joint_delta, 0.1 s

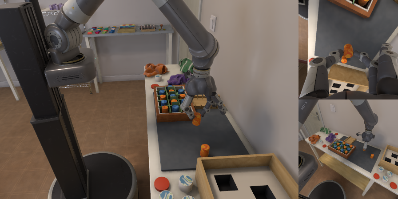R joints 33 43 -4 94 -8 49 -57, 542 -343 969, 1 0 -100, 100 9 1, 27, tips 0 -26 175, 30 105 172, 0 25 178, -30 104 172. Torso joints 865. Camera 198 -930 1453, 20 82 -53, 97 -26 -4

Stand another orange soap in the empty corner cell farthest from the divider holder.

R460464505563496469525485t500507498i500503498m500489497r500494502
